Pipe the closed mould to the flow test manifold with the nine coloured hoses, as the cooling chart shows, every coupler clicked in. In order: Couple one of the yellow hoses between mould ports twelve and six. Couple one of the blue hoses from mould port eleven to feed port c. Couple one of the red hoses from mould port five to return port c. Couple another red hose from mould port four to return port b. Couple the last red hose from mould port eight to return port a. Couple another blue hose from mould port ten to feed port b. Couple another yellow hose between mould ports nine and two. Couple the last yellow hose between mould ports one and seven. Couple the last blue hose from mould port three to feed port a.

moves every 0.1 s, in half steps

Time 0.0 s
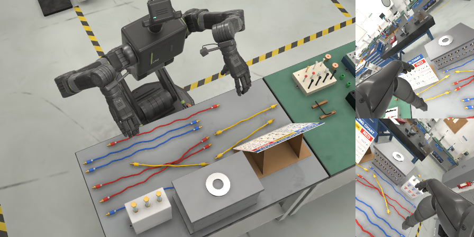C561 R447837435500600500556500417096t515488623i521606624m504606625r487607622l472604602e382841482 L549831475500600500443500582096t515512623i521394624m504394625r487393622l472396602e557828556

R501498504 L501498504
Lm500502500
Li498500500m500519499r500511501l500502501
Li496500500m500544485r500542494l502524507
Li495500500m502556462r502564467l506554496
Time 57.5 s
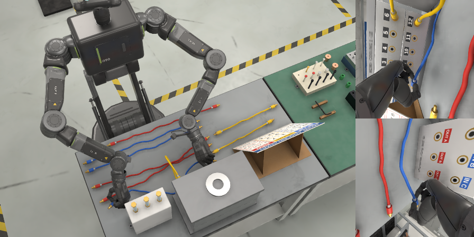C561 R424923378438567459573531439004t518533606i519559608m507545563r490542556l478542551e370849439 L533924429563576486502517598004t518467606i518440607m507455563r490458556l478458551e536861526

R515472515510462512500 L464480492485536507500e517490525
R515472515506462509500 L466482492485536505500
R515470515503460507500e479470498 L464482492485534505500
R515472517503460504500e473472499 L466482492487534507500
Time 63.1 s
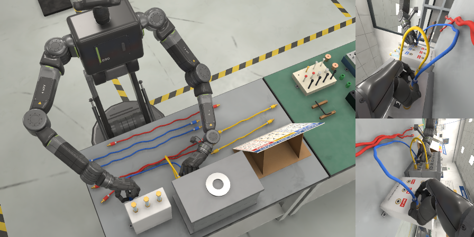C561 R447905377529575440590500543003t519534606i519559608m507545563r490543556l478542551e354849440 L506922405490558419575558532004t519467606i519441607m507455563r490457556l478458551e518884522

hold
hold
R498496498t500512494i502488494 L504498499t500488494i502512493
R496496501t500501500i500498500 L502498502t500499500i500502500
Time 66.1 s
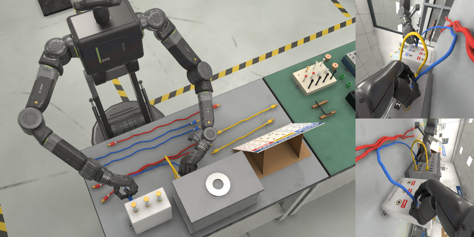C561 R445905380530571436591500542000t518536606i519554608m507543574r490541565l479539560e349848440 L505922407492558419574558534000t518465606i519446608m507456574r490460566l479461559e521886526

R510494476t500501500i500498499 L514496479t499500499i500501499
R511494472t500505497i501494496m500500498r500500498l500500498 L518494474t500495498i501505497m500500499r500500498l500500499
R509498470t500509495i501491494m500500497r500500497l501500497 L517500472t499491496i501508495m500500497r500500497l500500497
R509504470t500510496i501490495m500500497 L516506475t499490496i501510495l501500497
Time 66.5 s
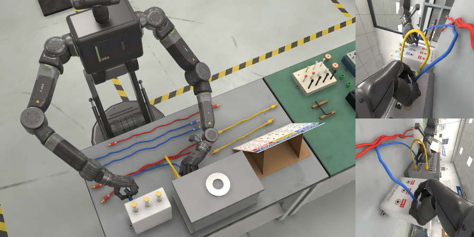C561 R446904378530571436590500543000t519537604i521553606m507543572r490541563l479539558e351849440 L506921406492558419574558533000t519464605i519447606m507456572r490460564l479461558e519885523

R509502472m500500497r500500497l501501497 L510504480i501509496m500500497r500500497
R509498482m500500497r500500497 L513498483m500500497r500500497l501499498
R504496491m500500497l500500498 L507498493m500500497l500500498
R498496500m500500497r500501497l500500498 L500498502i495507497m500500497r500500497l500500498
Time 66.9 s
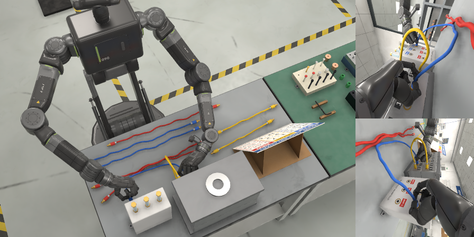C561 R446904378530571436591500542000t519537604i522553607m507543568r490541560l479539555e352849440 L506921405493558419574558534000t520464604i525448606m507456568r490460561l479460555e519885523

R495498507m500500497l500500498 L496498509m500500497l500500498
R494498513m500500497r500501497l500501498 L494498513i497509496m500500497r500499497l500499498
R494498511m500500497l500501498 L496496511m500500497l500499498
Rt500508497i499492496r500501498l500501498 Lt500492497i502508496m500500497r500499498l500499498
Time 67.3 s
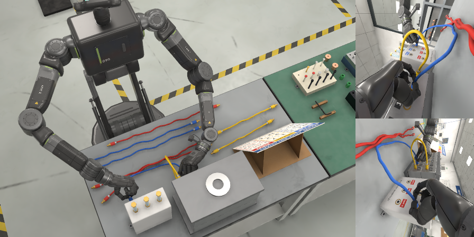C561 R446904379530571436591500542000t519537606i522553608m507543565r490542557l478540552e349848440 L506921406493558419574558534000t519464606i522447608m507456565r490459558l479460552e521886526

Rt500507497m500501498 Lt499494498i499506497m500499498r500499498
R497498507t500508496i499491495r500501499l500501499 Lt499493497i498506496l500499499
Rt500510495i498490494m500501499 Lt499492496i498507495r500499499
Rm500501499 Lt499490495i500509494r499499499
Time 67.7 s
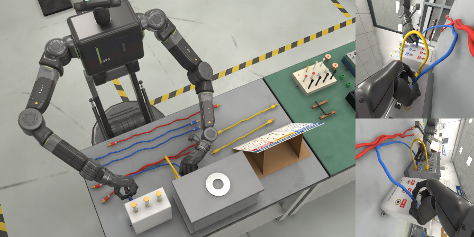C561 R446904379530571436591500542000t519536606i521553608m507545563r490543556l478541551e349848440 L505921407493558419574558534000t519464606i519447608m507455563r490458556l478459551e521886527

Li502510494
Rt500511494i501489493 Lt500489494r500499499
hold
hold
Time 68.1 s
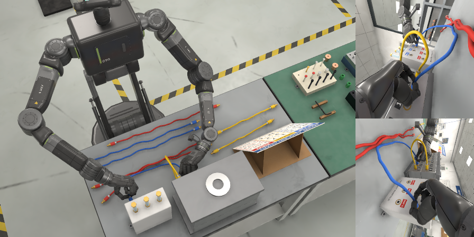C561 R446904379530571436591500542000t518537606i520553609m507545562r490543556l478542551e348848441 L505921407493558419574558534000t519464606i519447608m507455563r490457556l478458551e521886527

hold
Ri501489493
hold
R498498502t500506497i500496496m500499503r500499502l500500501 L498498502t500494497i501504496m500500502r500501502l500501501
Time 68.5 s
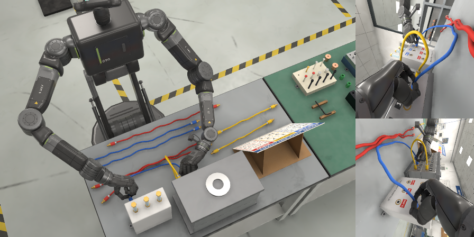C561 R446904379530571436591500542000t518537606i519553609m507545562r490543556l478542551e348848441 L505921407493558419574558534000t519464606i519447608m507455563r490457556l478458551e521886527

Rt499497499i499506498m500499506r500499504l501499503 L498498500t499503501i499494499m500501504r500501504l501502505
R498496502t499492500i498512499m500499506r500498508l501498507 L498498502t499508501i499488499m499501509r500502508l500501505
R499492506t499490501i498513499m500499508r500499505 L500492508t499509502i499487500m499501506l501501504
R494482513 L506478523t500509501i499491500l500500502
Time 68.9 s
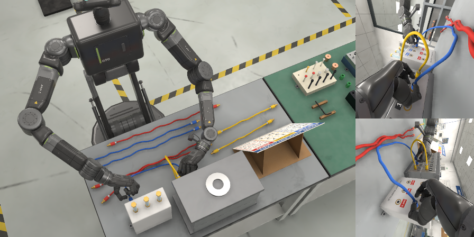C561 R445904380530571436591500542010t517529606i518565607m507543571r490541563l479539558e349848441 L505921407492558419574558534011t518471608i518435608m506457571r490459563l478460556e521886527

R492474520t500497500i499503500m500500505r500500502l500500502e484468501 L513468536502498500500t499503499i499497500m500500502r500500502l500500502
R484468525500504500500e476454502 L514464542506488499500t500500499m500500503r500500502l500500502
R480468526500510500500r500500502e478446502 L514468540509476496500m500500503
R478482522500516500500i500499500r500500502 L509478535511470496500
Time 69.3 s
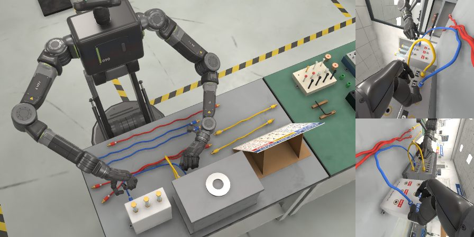C561 R442898384527571435593500538013t517527606i517566607m507544574r490541565l479540559e344839441 L508915415502562421571554545013t517473607i517433607m506457574r490459565l478460558e530882537

R478494514500520500500e502426500 L508482531512470498500r500500501l501500501
R480504512500520500500e508440500 L507490527510474498500e527468513
R484504511500516500500e500474502 L509492525508476499500e532448508
R488508510502514500500e486516503 L504496522508480499500e530444498
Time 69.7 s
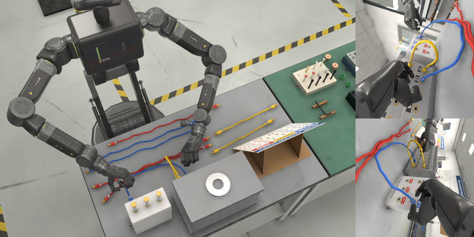C561 R439899386520570432596500528012t517527606i517566607m507544574r490541566l479540559e344829441 L510913420515566426563551558012t517472607i517433607m506457574r490459566l479460559e537873542

R487508507502516500500e476544504 L506498523510480498500e529440493
R485508505500520500500e473560507 L507498525509476496500
R478514504498526500500e475564509 L510498531511468496500
R476518504498528500500e479560510 L511502537513464495500
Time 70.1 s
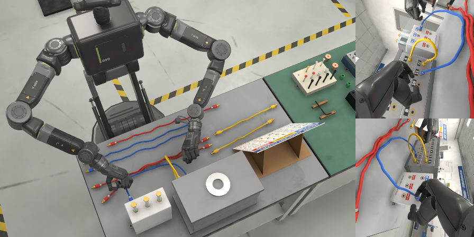C561 R434902386508571430599500512012t517527606i517566607m507544574r490541566l479540559e339839443 L513914426531571436550545574012t517472607i517433607m506457574r490459566l479460559e542862540

R476518504500528500500 L513504538515462495500
R478518504500528500500 L515504538515462495500
R478518504498528500500 L513504536516462497500e499482482
R478518504498528500500 L513506536518462497500
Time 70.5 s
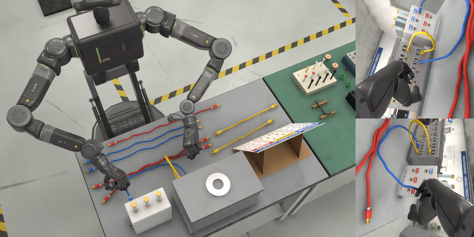C561 R430906387495571430600500493012t517527606i517566607m507544574r490541566l479540559e337848444 L516915434547576454530535589012t517472607i517433607m506457574r490459566l479460559e543857538

R478518504498528500500 L513504534515464495500
R478520504500528500500 L513504534515464495500
R478520504500528500500 L513504534515462495500
R478520504500530500500 L513504536515462495500
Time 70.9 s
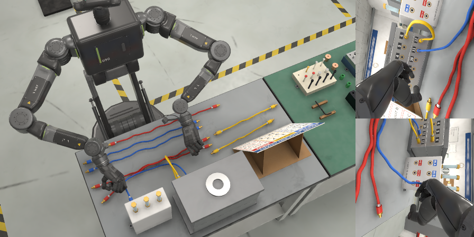C561 R425910387481571432596500473012t517527606i517566607m507544574r490541566l479540559e337854445 L520917442558578476507524597012t517472607i517433607m506457574r490459566l479460559e542857535

R478520504500530500500 L513504534515462495500e486502470
R478520504498528500500 L514506534515462495500
R478520504498528500500 L516504534515462495500
R478520504500528500500 L517506536515462495500
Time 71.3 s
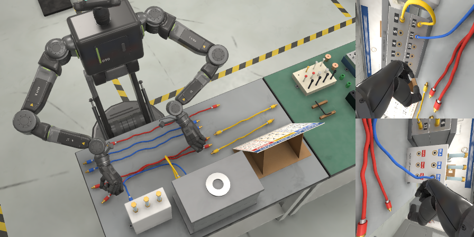C561 R420915388468571437589500455012t517527606i517566607m507544574r490541566l479540559e339858446 L523918449563578500482514597012t517472607i517433607m506457574r490459566l479460559e539858530

R478520504500528500500 L514506534515462495500
R480522504500528500500 L516506534515462495500
R482522503498528500500 L516506534513462495500
R482522501500528502500e524514498 L516512534515462495500e481508475
